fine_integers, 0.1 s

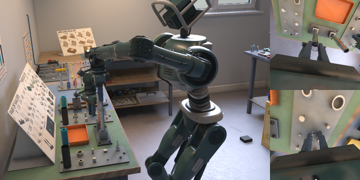R 490 -223 814, 0 -1 -100, 51 -86 1, 21. L 460 58 1008, -1 0 -100, 1 -100 0, 21. Base. Camera 581 1391 1498, -20 -92 -33, -98 22 -3
49032,-22304,81429,30235,8272,16,2144,46040,5776,100811,-31379,-120,159,2111,0,0,0

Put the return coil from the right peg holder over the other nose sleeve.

49041,-22310,81459,30268,8271,10,0,46029,5783,99776,-31392,-120,67,0,-1,-3,0
